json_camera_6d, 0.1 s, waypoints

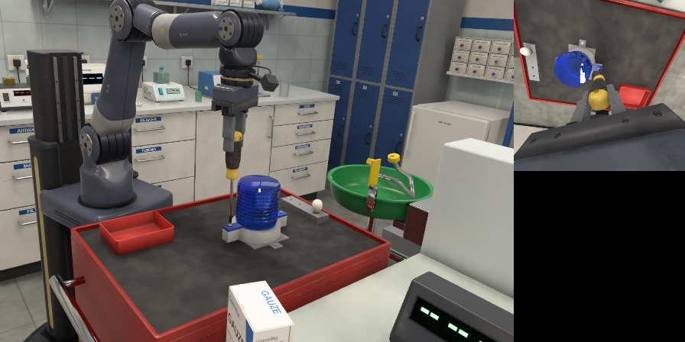R -48 -56 903, -7 94 34, -43 27 -86, 31. Camera 1358, 7 -94 -33
{"arm": {"position": [-0.048, -0.056, 0.903], "rotation": [0.900, 0.208, -0.383, -0.430, 0.273, -0.861], "gripper": 0.031}}

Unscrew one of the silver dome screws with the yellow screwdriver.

{"arm": {"position": [-0.045, -0.057, 0.904], "rotation": [0.198, 0.345, -0.918, -0.977, -0.006, -0.213], "gripper": 0.022}}
